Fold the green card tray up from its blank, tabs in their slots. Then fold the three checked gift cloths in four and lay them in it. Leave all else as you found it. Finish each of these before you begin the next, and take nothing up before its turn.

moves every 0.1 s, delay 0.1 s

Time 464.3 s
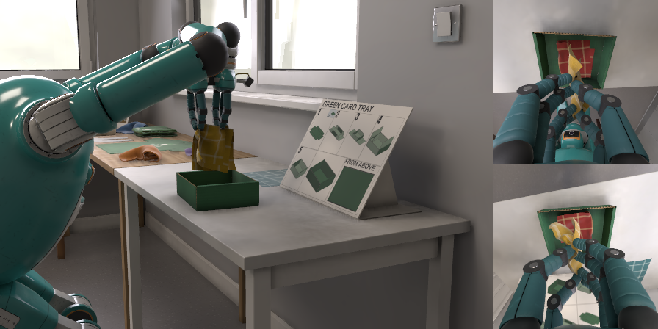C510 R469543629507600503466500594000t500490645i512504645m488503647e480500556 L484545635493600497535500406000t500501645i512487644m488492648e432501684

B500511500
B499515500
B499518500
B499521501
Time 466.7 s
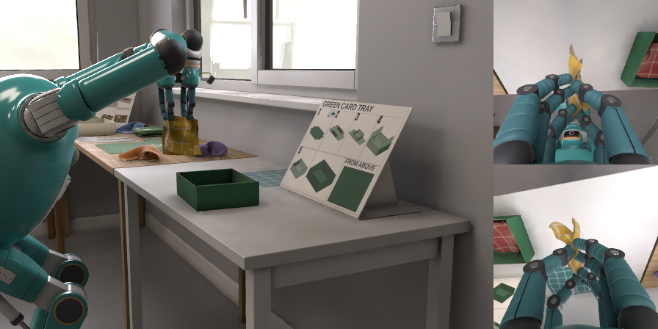C510 R438543701507600503465500594000t500490645i512504645m488503647e450500627 L453545707493600497535499407000t500501645i512487644m488492648e401501755

B499521500
B499518500
B500515500
B500511500
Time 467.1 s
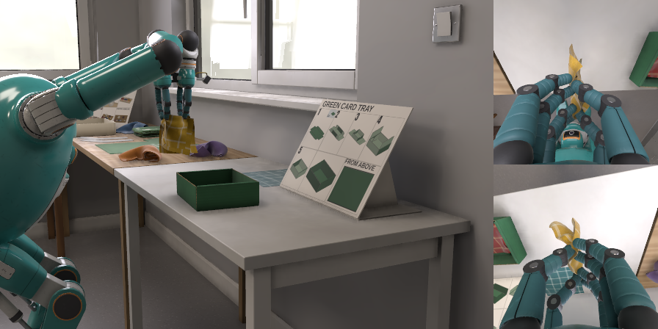C510 R435543709507600503465500594000t500490645i512504645m488503647e446500636 L449545715493600497535499406000t500501645i512487644m488492648e397501763

B500508500
hold
hold
hold
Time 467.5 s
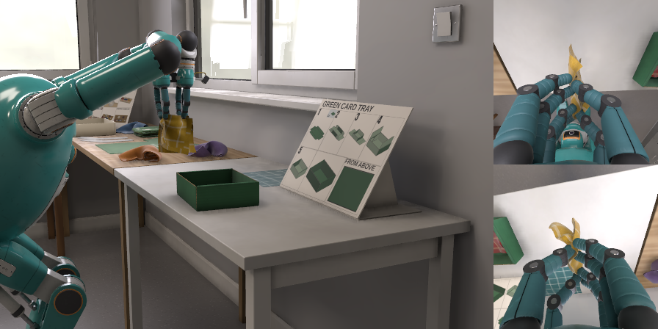C510 R434543712507600502465500594000t500491645i512504645m488503647e445500639 L448545718493600497535499407000t500501645i512487644m488492648e396501767

hold
hold
hold
hold
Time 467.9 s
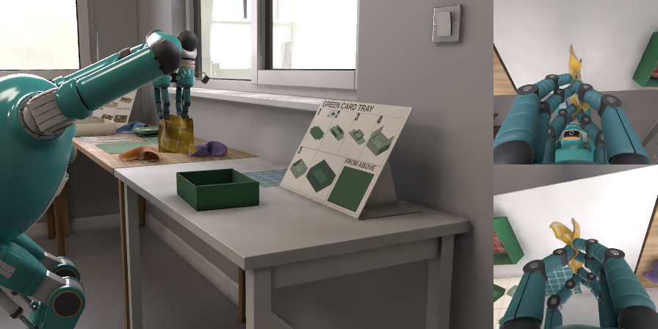C510 R434543712507600503465500594000t500490645i512504645m488503647e445500639 L448545717493600497535499406000t500501645i512487644m488492648e396501767

hold
hold
hold
hold
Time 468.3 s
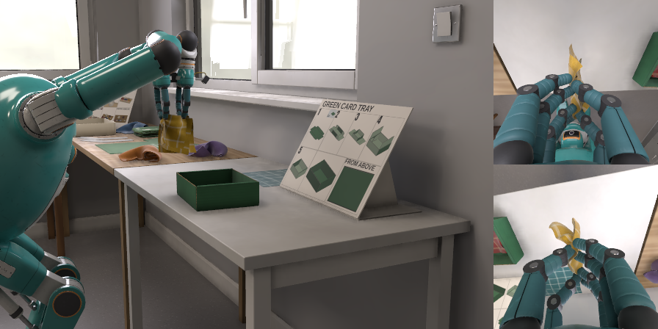C510 R434543712507600503465500594000t500490645i512504645m488503647e445500639 L448545717493600497535499406000t500501645i512487644m488492648e396501767

hold
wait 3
Lt500490495m500515494
Lt500500498i500497501m500506497
Lt500517500i500490501m500490498
